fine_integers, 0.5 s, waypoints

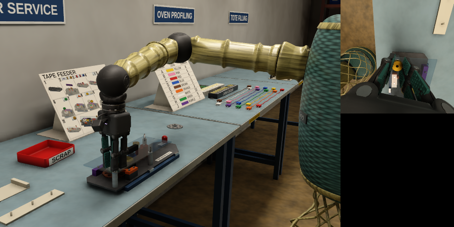R 730 49 97, 0 0 -100, 75 -66 0, 22. Base. Camera 550 985 488, 3 -97 -25, -100 -3 2
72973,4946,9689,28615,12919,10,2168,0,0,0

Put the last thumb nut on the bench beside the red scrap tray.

73013,4940,10923,28601,12974,-18,1582,-2,-1,-2
